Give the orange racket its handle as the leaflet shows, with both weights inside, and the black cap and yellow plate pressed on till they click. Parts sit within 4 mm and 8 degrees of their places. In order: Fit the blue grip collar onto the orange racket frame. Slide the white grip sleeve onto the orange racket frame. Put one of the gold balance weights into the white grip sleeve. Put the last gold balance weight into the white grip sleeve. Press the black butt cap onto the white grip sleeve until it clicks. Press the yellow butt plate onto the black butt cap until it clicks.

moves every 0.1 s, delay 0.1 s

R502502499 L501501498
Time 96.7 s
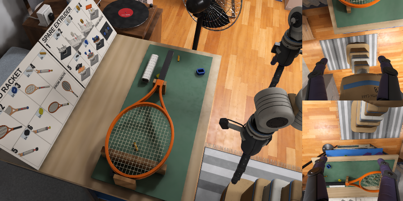C555 R602661387500600500464500407126t500426646i500574647e657607381 L563667319500600500536500593126t500575646i500426647e609614276

R502501498 L502499499
R502496498e499494496 L502495499e501492497
R502490499e499487497 L502489498e501484495
R502483499e499481496 L502482498e501479498
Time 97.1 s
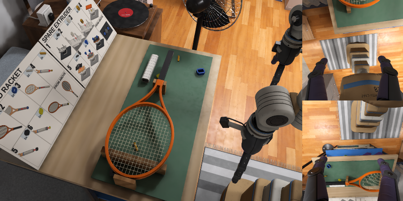C555 R602660387500600500464500407126t500426646i500574647e657606380 L564665319500600499536501593126t500575646i500426647e609612275

R502479499e498479490 L502478499501500500500e501479500
R502473498e500477490 L503472499501500501500e504477500
R502475498e501477493 L503472498e504477500
R502476499e500477496 L504472498501500501500e504477500
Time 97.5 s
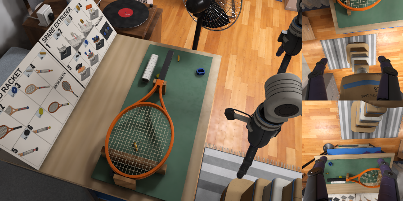C555 R602649386499600500464500407126t500426646i500574647e657597379 L564654319499600500536500593126t500575646i500426647e610603274

R501480500e498479496 L503476498e502478501
R500478499500500499500e498478495 L503474498e503477501
R501479499e499478495 L502476498500500501500e503477501
R502478499e500477495 L503475498e503477501
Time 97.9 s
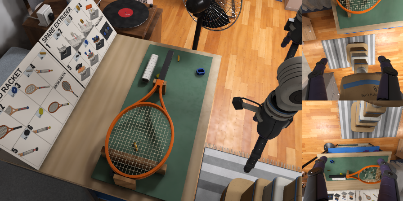C555 R602639387499600500464499407126t500426646i500574647e658587379 L565643319499600501536500593126t500575646i500426647e611592273

R502478499e499477496 L503475498500500501500e503477501
R501479499e498478496 L503476498e502478501
R501479499e498478495 L502477498e502478501
R501478499e499477495 L502476498e502477501
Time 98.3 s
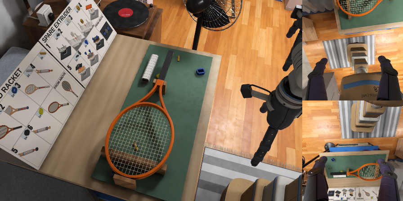C555 R602629387498600500464499407126t500426646i500574647e658577379 L566632318497600501536500593126t500575646i500426647e613582273

R501481499e498478496 L502478498500500501500e501478501
R502484499e496479498 L502481499e500477500
R502491499e496485499 L502489499e499484500
Le499494501
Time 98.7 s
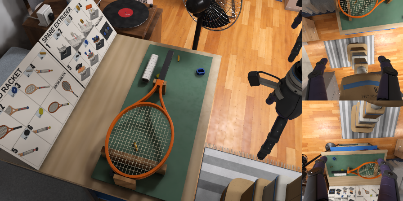C555 R602621387500600500464500407126t500426646i500574647e657568379 L566623319497600501536500593126t500575646i500426647e613572272

R502502498
R502502498
L502500498501500500500
L502500498
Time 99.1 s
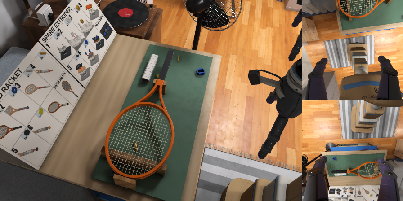C555 R602620387500600500464500407126t500426646i500574647e657566379 L566623319497600501536500593126t500575646i500426647e613570272

hold
B504496501
B510488502
B518479504
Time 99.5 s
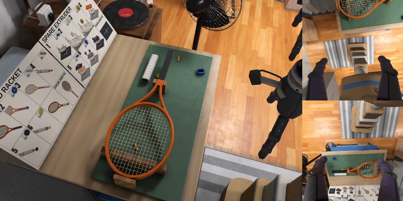C555 R601620387500600500464500407126t500426646i500574647e656566380 L566622319497600502536499593126t500575646i500426647e613570272

B525471505
B531463506
B536457508
B541452509
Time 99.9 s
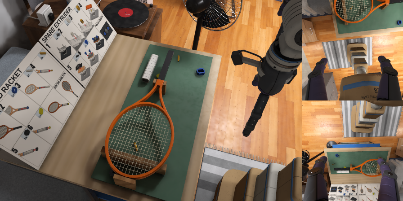C555 R592620406500600500466500406126t500426646i500574647e648566400 L558623337497600502534500594126t500575646i500426647e606570291

B543450509
B543449509
B543450509
B542451509
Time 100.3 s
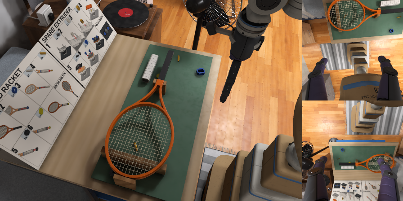C555 R582621427500600500468500405126t500426646i500574647e639566419 L549623357497600501532500595126t500575646i500426647e600570309

B539454508
B533461507
B529466506
L502501496 B522475504
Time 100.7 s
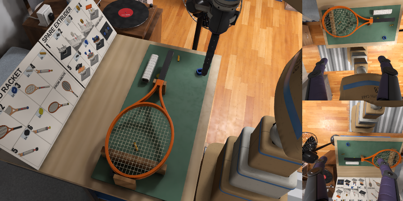C555 R572620448500600500470500404126t500426646i500574647e629566441 L540623377497600501530500595126t500575646i500426647e592569331

B514483503
B506492501
hold
hold
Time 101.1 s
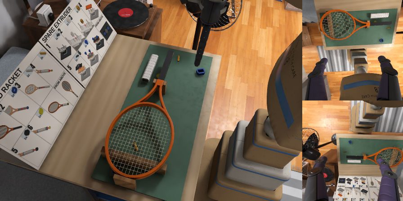C555 R568620454500600500471500404126t500426646i500574647e624566450 L537622384497600501529500596126t500575646i500426647e588569339

hold
hold
hold
hold
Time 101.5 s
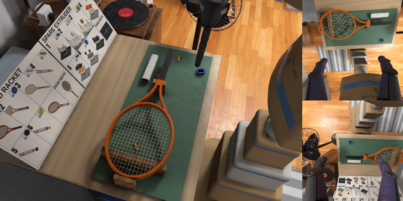C555 R568620454500600500471500404126t500426646i500574647e624566450 L537623383497600501529500596126t500575646i500426647e588570340

hold
R495514494497507501500t500504500i500496500
R485528490493514502500t500512500i500488500
R475541487489521503500t500512500e484520555
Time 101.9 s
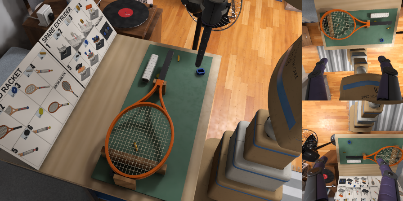C555 R566623452499600497465497406126t500428646i500571647e623567453 L538622383496600501529500596126t500575646i500426647e588570340

R469547484486527504500t500510499i500490499e485526555
R466551480484530505500t500507500i500490500e481534553
R466551478483530506500t500505500i500489500e478541548
R466551478483530506500t500505500i500488500e476547541
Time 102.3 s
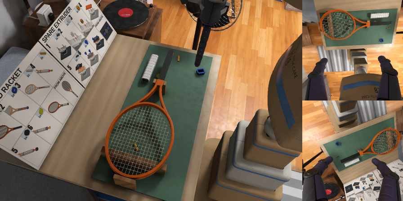C555 R553643445490597480434479428099t500442646i500557647e615577475 L537623383497600501529500596126t500575646i500426647e588570340

R466551478483530505500t500506500i500489500e477548532
R466551479482529504500t500507500i500488500e479547523
R465552479481529502500t500508500i500488500
R465553479480528501500t500508500i500488500
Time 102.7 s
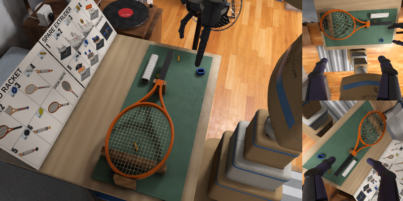C555 R538664436474590465413463468077t500449646i500543647e605596489 L538623383497600501529500596126t500575646i500426647e588570340

R465552479479526500500t500508500i500488500
R466553479478524498500t500508500i500488500
R466553479476524497500t500508500i500488500
R466553479475523496500t500511500i500489500e487556493
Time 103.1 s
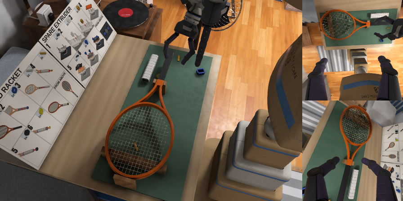C555 R522685428462578451408464513053t500459646i500529647e596619492 L538622383496600501529500596126t500575646i500426647e588570340

R466553480475522496500t500512500i500494500
R465554479474522496500t500512500i500496500
R467552479475522496500t500509500
R472544482479519497500t500507498i500487496
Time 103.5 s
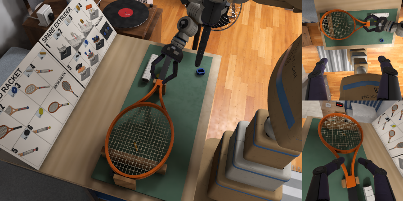C555 R507706419450562439416483551031t500473646i500521647e591643486 L537623383496600501529500596126t500575646i500426647e588569340

R477537484483516498500t500505500i500499500
R485524490489511499500t500508498i500491497
R492515493494506500500t500501501i500506502e500519483
R497507496497503501500i500505501
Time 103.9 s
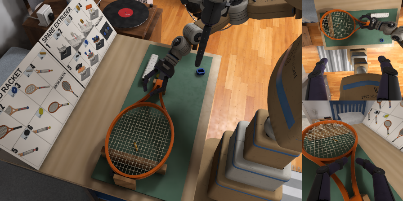C555 R498718414441551438427500569016t500482645i500514645e590661475 L538622383497600501529500596126t500575646i500426647e588569340

hold
hold
hold
hold
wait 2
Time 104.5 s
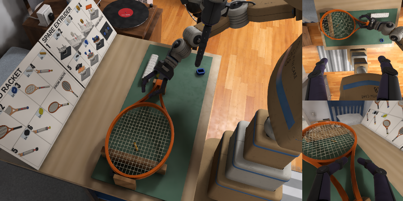C555 R498719414439550438429500570024t500479646i500520647e591664473 L538623383497600501529500596126t500575646i500426647e588570340

R502500498
hold
hold
R501501500
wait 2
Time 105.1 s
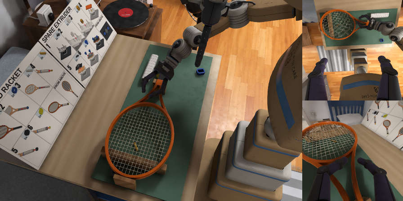C555 R498719413439550438429500570024t500479646i500520647e591664473 L538623383497600501529500596126t500575646i500426647e588570340

hold
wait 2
R501507499
R500513499501501500500
R500516499
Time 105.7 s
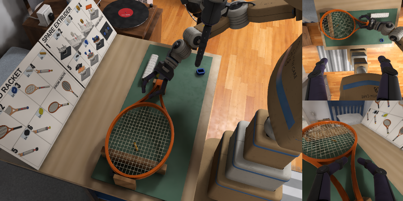C555 R498722413439550438429500570024t500479646i500520647e591665471 L538623383497600501529500596126t500575646i500426647e588570340

R501515499
R502509499
hold
R501501500
